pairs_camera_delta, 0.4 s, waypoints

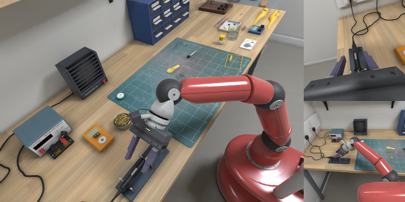R -43 177 517, -42 90 10, -78 -41 47, 54. Camera 587, -11 -65 -75

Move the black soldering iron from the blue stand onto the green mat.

position x=-9 y=+42 z=+24 rotation rx=-0.2 ry=-0.4 rz=-0.3
